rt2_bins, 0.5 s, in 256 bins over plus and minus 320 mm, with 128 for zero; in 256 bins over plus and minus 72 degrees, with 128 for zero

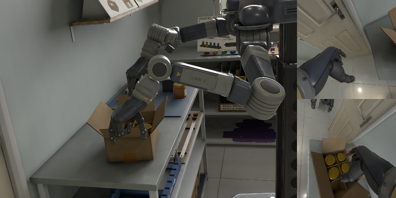R 494 171 236, 3 -2 -100, 75 67 1, 51, tips 15 1 124, 15 92 125, 6 43 74, -10 40 65, -21 39 59. L 499 498 209, 0 -1 -100, -98 -22 0, 51, tips 15 -2 125, 15 -92 126, 6 -44 74, -10 -40 66, -21 -39 60. Base. Camera 297 1455 668, 12 -94 -33, -99 -9 -11

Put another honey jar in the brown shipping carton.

0 117 78 130 128 129 132 116 128 128 128 128 129 128 128 128 128 128 128 128 128 128 128 128 128 128 128 128 128 118 128 128 128 128 128 128 128 128 128 128 128 128 128 128 128 128 128 128
